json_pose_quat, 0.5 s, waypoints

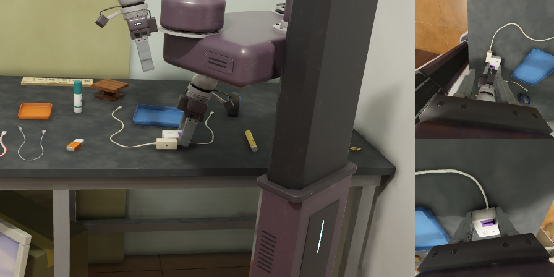R 290 -56 21, 17 20 -96, -77 63 0, 50. L 343 42 229, -30 -9 -95, 76 -63 -18, 44. Base. Camera -712 1005 630, 60 -70 -38, -73 -68 9
{"right": {"position": [0.290, -0.056, 0.021], "rotation": [0.120, -0.424, 0.896, 0.057], "gripper": 0.050}, "left": {"position": [0.343, 0.042, 0.229], "rotation": [0.023, -0.889, -0.430, 0.157], "gripper": 0.044}, "base": [0.000, 0.000, 0.000]}

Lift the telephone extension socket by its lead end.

{"right": {"position": [0.291, -0.057, 0.054], "rotation": [0.117, -0.422, 0.896, 0.069], "gripper": 0.040}, "left": {"position": [0.342, 0.041, 0.227]}}
